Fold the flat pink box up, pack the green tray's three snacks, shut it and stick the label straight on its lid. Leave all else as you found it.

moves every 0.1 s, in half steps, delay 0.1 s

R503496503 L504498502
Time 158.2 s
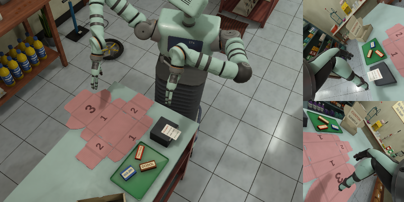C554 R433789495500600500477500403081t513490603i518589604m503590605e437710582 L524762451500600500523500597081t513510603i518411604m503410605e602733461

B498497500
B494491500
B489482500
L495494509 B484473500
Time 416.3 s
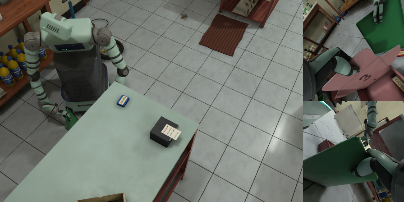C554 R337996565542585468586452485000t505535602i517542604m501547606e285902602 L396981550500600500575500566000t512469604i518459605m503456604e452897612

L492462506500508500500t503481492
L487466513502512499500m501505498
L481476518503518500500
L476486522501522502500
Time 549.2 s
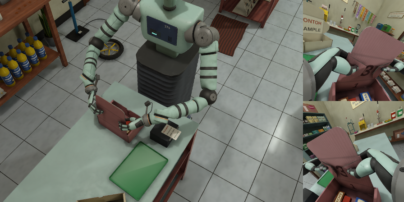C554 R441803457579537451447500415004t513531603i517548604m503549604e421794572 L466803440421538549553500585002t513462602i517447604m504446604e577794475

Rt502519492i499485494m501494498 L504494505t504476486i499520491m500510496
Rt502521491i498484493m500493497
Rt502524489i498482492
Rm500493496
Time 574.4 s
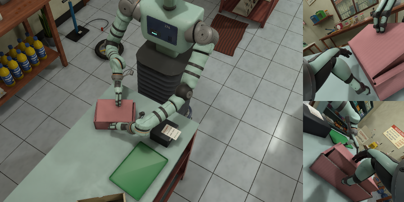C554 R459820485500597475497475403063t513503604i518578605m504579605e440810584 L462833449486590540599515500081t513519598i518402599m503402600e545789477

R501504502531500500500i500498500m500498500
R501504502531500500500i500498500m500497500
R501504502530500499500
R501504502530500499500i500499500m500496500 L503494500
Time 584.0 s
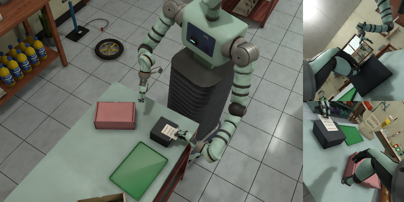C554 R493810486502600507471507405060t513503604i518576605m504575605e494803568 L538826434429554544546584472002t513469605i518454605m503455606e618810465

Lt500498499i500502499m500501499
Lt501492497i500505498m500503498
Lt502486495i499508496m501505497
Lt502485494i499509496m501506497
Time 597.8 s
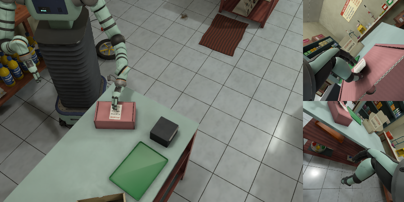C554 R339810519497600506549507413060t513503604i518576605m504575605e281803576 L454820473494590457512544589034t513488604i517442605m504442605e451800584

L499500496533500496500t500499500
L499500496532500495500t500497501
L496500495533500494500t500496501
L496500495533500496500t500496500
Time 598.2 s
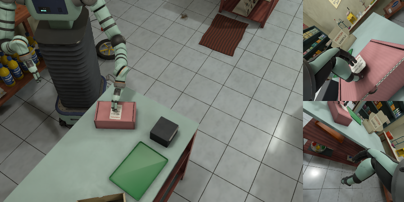C554 R339810519497600506549507413060t513503604i518576605m504575605e281803576 L454821473497598481513519597033t512487605i518441605m503441605e452794575

L497500497532500495500t500495500
L497502497532500495500
L497504497530500496500t500496500
L497502500523500497500t500501500i500497500m500497500
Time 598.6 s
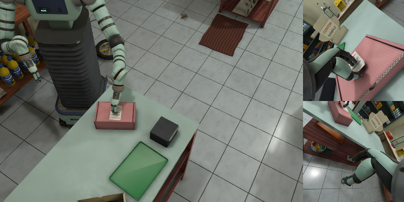C554 R339810519497600506549507413060t513503604i518576605m504575605e281803576 L454823472501600507513492599028t513482604i518441605m503441605e451786565

L498498504513500497500
L499496508t500506500i500493500m500493500
L500496510502500499500t500508500i500493501m501493500
L500496510t500509500i500491501m501492500
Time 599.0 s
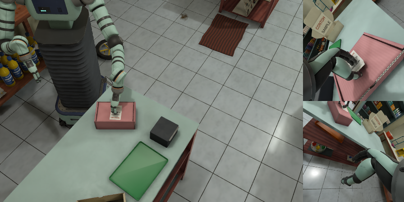C554 R339810519497600506549507413060t513503604i518576605m504575605e281803576 L454822473502599512513488598036t513486604i518437605m503436605e450784563

L499496508503500500500t500505500i499491500m500493500
L499496508t500503500i499491500m500496500
L499496508503500500500t500503500i499490499m500497500
Li500492500
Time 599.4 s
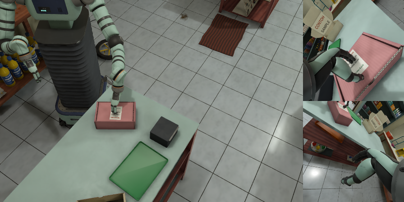C554 R339810519497600506549507413060t513503604i518576605m504575605e281803576 L455822475501599514513486598051t512491604i517427605m504429605e451784564

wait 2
Li501499500
Li501500500
Li501501500
L499492498503500497500i500502500
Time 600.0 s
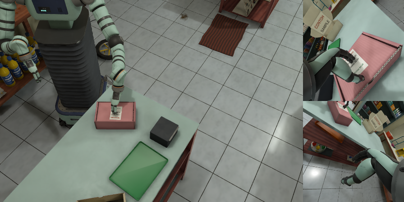C554 R339810519497600506549507413060t513503604i518576605m504575605e281803576 L455822475502599514513486598053t512493604i518425605m504429605e451784564

L499482493509500498500i500502500
L501478482510500500500i500503500
L500484472509500498500
L500496472506500498500i500502500
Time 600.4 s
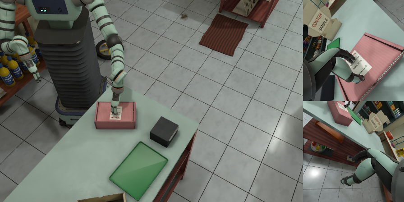C554 R339810519497600506549507413060t513503604i518576605m504575605e281803576 L455819471502598520513479597052t512493604i518428605m504429605e448777557

L501508479
L499504493502500499500
L499486506
L501480520
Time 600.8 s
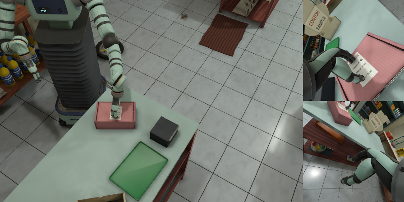C554 R339810519497600506549507413060t513503604i518576605m504575605e281803576 L456819469503597522513478597051t512493604i518429605m504429605e446773553

L499486534
L499492540
L501496540
L500496538
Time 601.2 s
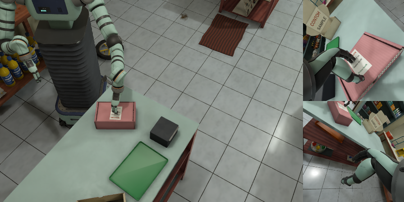C554 R339810519497600506549507413060t513503604i518576605m504575605e281803576 L456818476503598522513478597051t512493604i518429605m504429605e450780560

L499496540
L499504534
L499514524
L499496524497500503500
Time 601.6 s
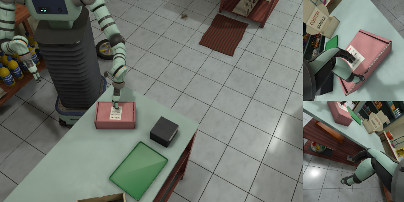C554 R339810519497600506549507413060t513503604i518576605m504575605e281803576 L456820483503598522513478597051t512493604i518429605m504429605e453786567

L502452534490500503500
L506428552481500502500e527524550
L508426571474500503500e529532571
L509432581470500504500
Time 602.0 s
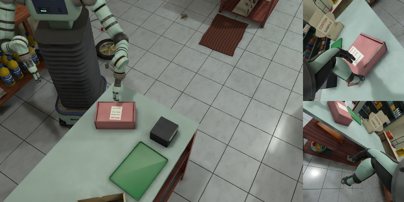C554 R339810519497600506549507413060t513503604i518576605m504575605e281803576 L457808493501600508513492599051t512493604i518429605m504429605e459791579

L508434583470500504500
L505450563478500505500
L503474529490500503500
L499492506
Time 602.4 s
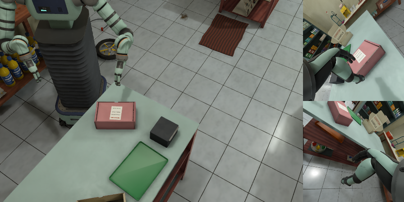C554 R339810520497600506549507413060t513503604i518576605m504575605e281803576 L459798505499600491513509599051t512493604i518429605m504429605e464795593

hold
hold
hold
hold
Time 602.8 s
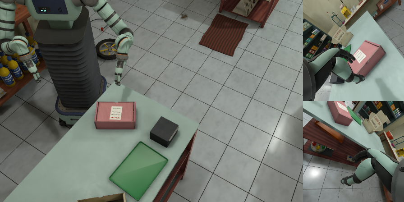C554 R339810519497600506549507413060t513503604i518576605m504575605e281803576 L459798505499600491513509599051t512493604i518429605m504429605e464795593

hold
hold
hold
hold
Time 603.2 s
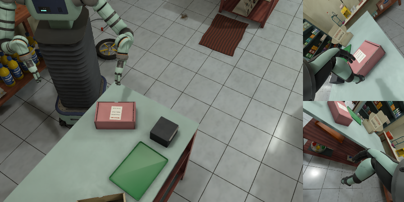C554 R339810519497600506549507413060t513503604i518576605m504575605e281803576 L459798505499600491513509599051t512493604i518429605m504429605e464795593

hold
hold
hold
hold
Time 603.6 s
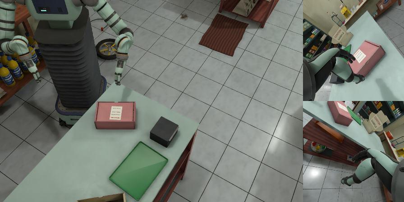C554 R339810519497600506549507413060t513503604i518576605m504575605e281803576 L459798505499600491513509599051t512493604i518429605m504429605e464795593

done
